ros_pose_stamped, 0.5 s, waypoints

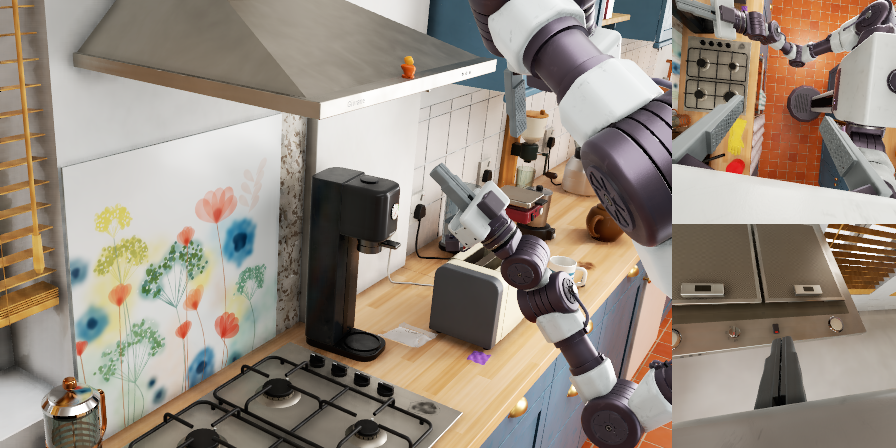R 644 -125 1543, 70 28 66, 0 92 -39, 0. L 366 115 1688, 1 -44 -90, -99 14 -7, 104. Camera 100 977 1899, 51 -78 -36, -82 -57 5
right_pose: {position: {x: 0.6443, y: -0.1251, z: 1.5434}, orientation: {x: -0.184, y: 0.371, z: -0.073, w: 0.907}}
right_gripper: {position: 0.0000}
left_pose: {position: {x: 0.3658, y: 0.1154, z: 1.6882}, orientation: {x: 0.632, y: -0.742, z: 0.172, w: 0.143}}
left_gripper: {position: 0.1040}

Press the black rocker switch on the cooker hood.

right_pose: {position: {x: 0.6643, y: -0.1121, z: 1.5787}, orientation: {x: -0.032, y: 0.405, z: 0.074, w: 0.911}}
right_gripper: {position: 0.0004}
left_pose: {position: {x: 0.3658, y: 0.1165, z: 1.6881}, orientation: {x: 0.632, y: -0.742, z: 0.172, w: 0.142}}
